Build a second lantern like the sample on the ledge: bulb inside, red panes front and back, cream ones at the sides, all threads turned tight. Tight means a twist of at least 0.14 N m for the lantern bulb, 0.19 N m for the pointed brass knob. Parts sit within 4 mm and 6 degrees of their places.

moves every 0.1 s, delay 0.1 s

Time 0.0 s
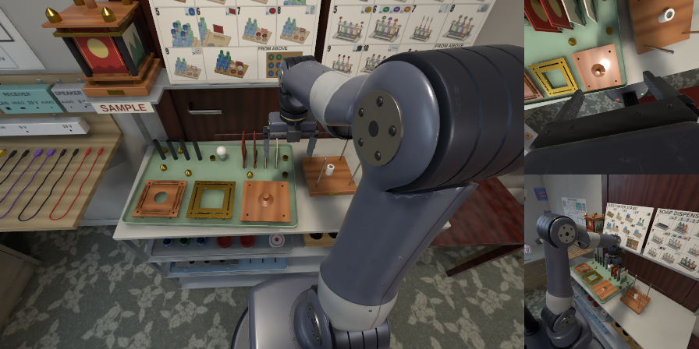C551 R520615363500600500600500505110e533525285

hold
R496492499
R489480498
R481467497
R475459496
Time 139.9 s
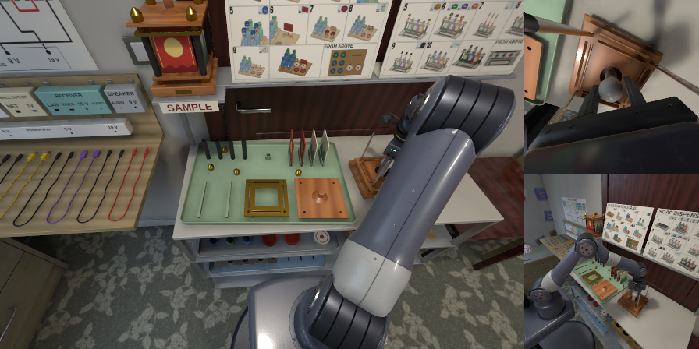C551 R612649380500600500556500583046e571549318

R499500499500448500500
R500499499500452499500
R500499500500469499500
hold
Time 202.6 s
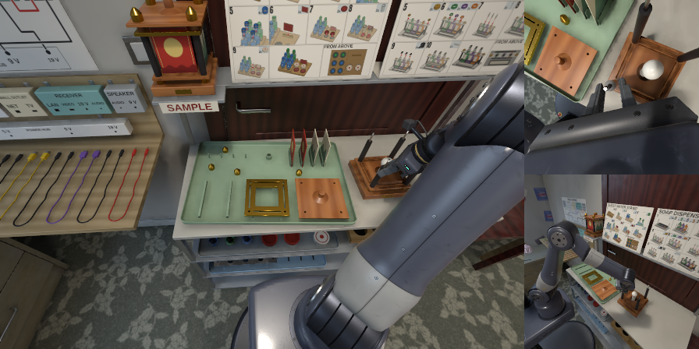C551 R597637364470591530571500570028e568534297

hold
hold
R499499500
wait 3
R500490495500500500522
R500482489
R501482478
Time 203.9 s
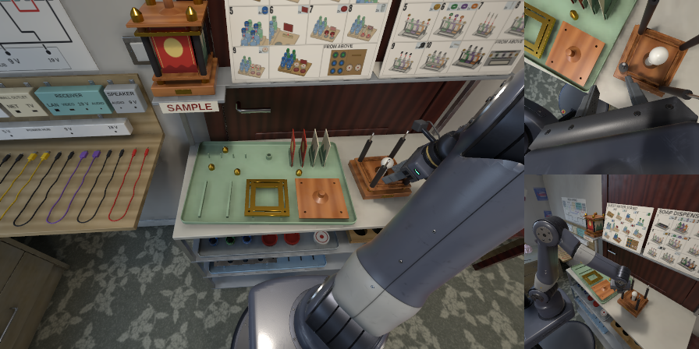C551 R593631353473592530575500567050e558527286

R453515492494514496500
R451517493493515495500
R451516492493514495500
R460513494495511497500
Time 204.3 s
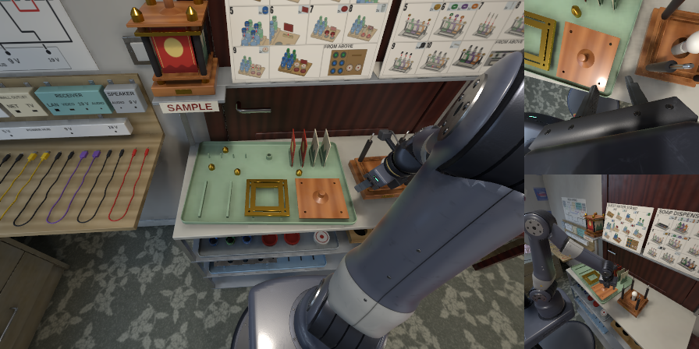C551 R573638349486596525587500549050e547524281

R471509495496509499500
R475508496496508499500
R475508497496507499500
R475508499496507499500
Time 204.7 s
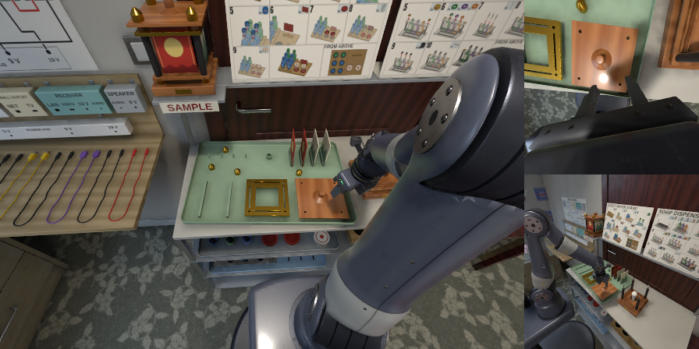C551 R559642347493598520593499537050e543524281

R476508501496507499500
R475508502496507499500
R474508504496508499500
R466510510495510499500
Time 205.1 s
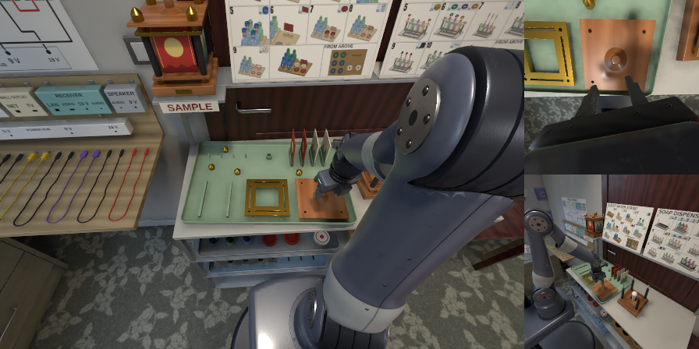C551 R549646348497599515596499527050e540525285

R457513515494512499500
R452515517493513500500
R453514517493514500500
R461512514494512500500
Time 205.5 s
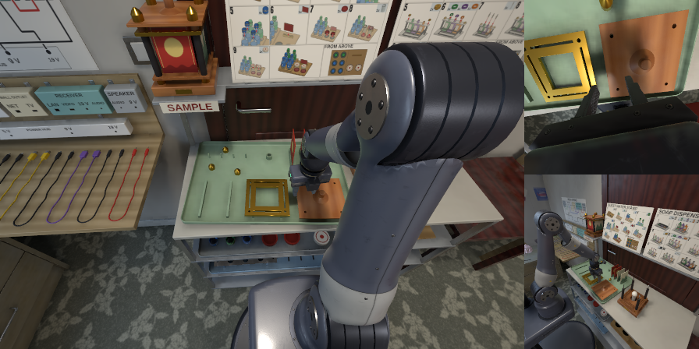C551 R530652355500600505600499509050e533529299

R471509510496508500500
R485504505498504501500
hold
hold
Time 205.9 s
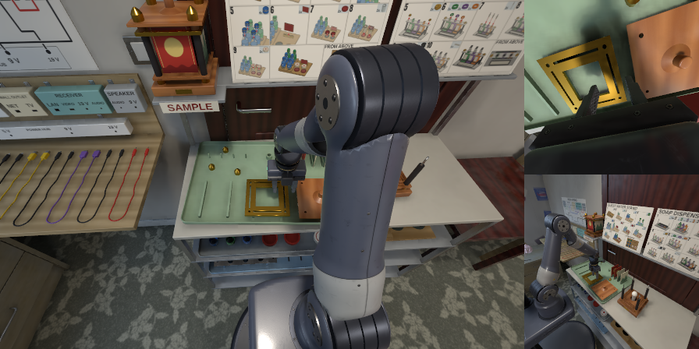C551 R520655359501600500600499499050e529532304

hold
hold
R500500500
R500505500
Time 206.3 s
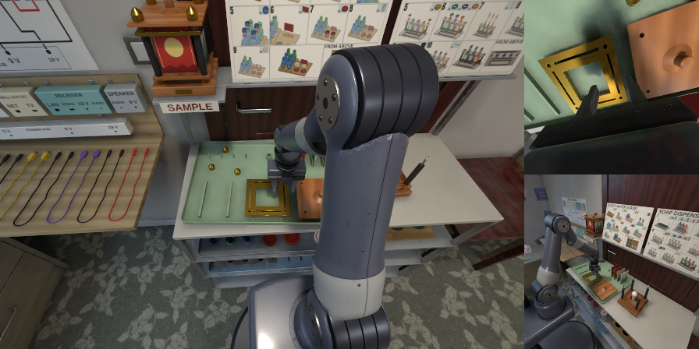C551 R520655359500600500600500499050e529532304

R501513500
R501519500
R501522499
R501520499
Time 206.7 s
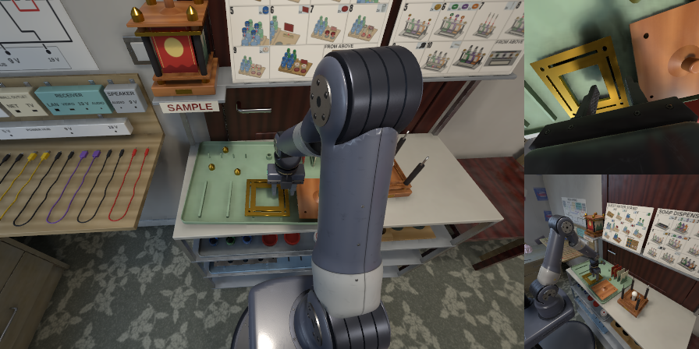C551 R520662359500600500600500499050e528535310

R501516499
R500510500
hold
hold
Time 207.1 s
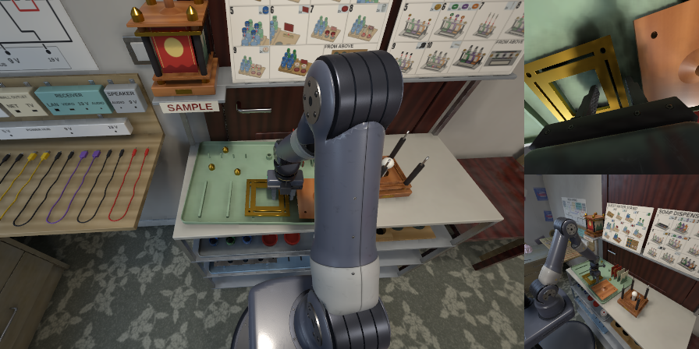C551 R520667359500600500600500499050e528537314

R501499499
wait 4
R502500499
hold
hold
